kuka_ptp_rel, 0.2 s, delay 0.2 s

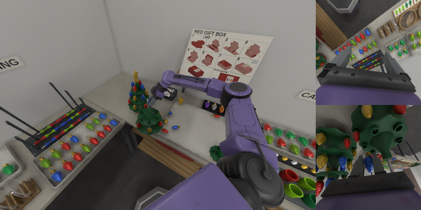R joints 99 54 71 81 -31 -71 -39, 597 -230 204, 12 57 -82, -96 28 5, 28. L joints 168 44 16 89 -10 -110 34, 475 401 424, 0 0 -100, 21 98 0, 94. Torso joints 753. Base. Head -28 46. Camera 122 -37 710, 61 -33 -72, -47 -88 0

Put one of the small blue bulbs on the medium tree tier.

R: PTP_REL {A1 0.01, A2 0.09, A3 -0.10, A4 0.16, A5 -0.13, A6 0.20, A7 -0.14}
R: GRIP(23.1)
